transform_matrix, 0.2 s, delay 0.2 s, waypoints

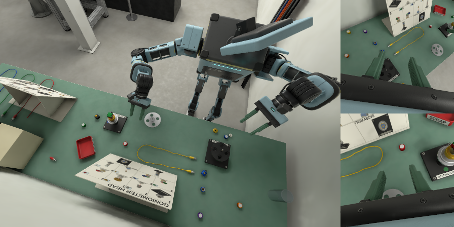R 593 -427 160, 66 -9 -75, -14 -99 0, 49. L 602 88 406, 50 -50 -71, -71 -70 -1, 48. Base. Camera 909 -157 986, -42 -10 -90, -28 96 3
right matrix: 0.741 -0.137 0.657 0.593 -0.100 -0.991 -0.093 -0.427 0.664 0.003 -0.748 0.160; gripper: 0.049
left matrix: 0.493 -0.714 0.497 0.602 -0.511 -0.700 -0.499 0.088 0.704 -0.008 -0.710 0.406; gripper: 0.048
base: 0.000 0.000 0.000

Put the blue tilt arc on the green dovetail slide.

right matrix: 0.744 -0.136 0.655 0.596 -0.100 -0.991 -0.093 -0.428 0.661 0.003 -0.750 0.158
left matrix: 0.495 -0.714 0.494 0.606 -0.511 -0.700 -0.500 0.088 0.703 -0.005 -0.711 0.404
base: 0.122 -0.001 -0.009
